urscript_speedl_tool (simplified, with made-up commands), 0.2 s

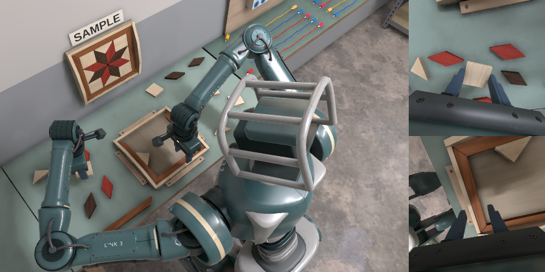R -4 991 564, 1 100 0, -65 0 76, 44. L -316 993 502, -1 100 0, 35 0 -94, 48. Base. Camera 1051, 5 84 54, 100 -6 0

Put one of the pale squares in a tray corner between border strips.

right: speedl(in_tool([-0.207, 0.024, 0.000, 0.00, 0.01, 0.24]), a=5)
right: rq_move(148)
left: speedl(in_tool([0.249, 0.047, -0.004, -0.02, 0.00, -0.42]), a=5)
left: rq_move(162)
set_base([0.000, 0.000, 0.00])
